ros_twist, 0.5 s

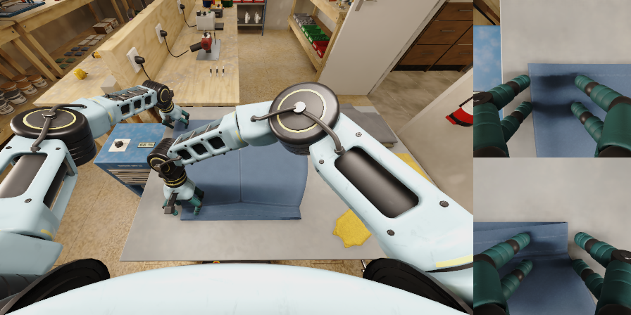R 290 165 139, -25 -1 -97, -1 100 -1, 50, tips 19 -33 131, 19 33 131, -19 33 131, -19 -33 131. L 689 274 141, 34 0 -94, 0 -100 0, 50, tips 19 33 131, 19 -33 131, -19 -33 131, -19 32 131. Base. Head 0 55. Camera 126 2 661, 57 0 -82, 0 -100 0

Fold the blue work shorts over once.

right_twist: {linear: {x: 0.000, y: -0.009, z: 0.001}, angular: {x: 0.00, y: 0.00, z: 0.00}}
right_gripper: {position: 0.035}
right_thumb: {thumb_x: 0.000, thumb_y: 0.017, thumb_z: 0.000}
right_index: {index_x: 0.000, index_y: -0.016, index_z: 0.000}
right_middle: {middle_x: 0.000, middle_y: -0.015, middle_z: 0.000}
right_ring: {ring_x: 0.000, ring_y: 0.014, ring_z: -0.001}
left_twist: {linear: {x: 0.001, y: -0.010, z: 0.000}, angular: {x: 0.00, y: 0.00, z: 0.00}}
left_gripper: {position: 0.035}
left_thumb: {thumb_x: 0.000, thumb_y: -0.016, thumb_z: 0.001}
left_index: {index_x: 0.000, index_y: 0.018, index_z: 0.001}
left_middle: {middle_x: 0.000, middle_y: 0.018, middle_z: 0.001}
left_ring: {ring_x: 0.000, ring_y: -0.016, ring_z: 0.000}
cmd_vel: {linear: {x: 0.000, y: 0.000}, angular: {z: 0.000}}
head: {pan: 0.00, tilt: 0.00}
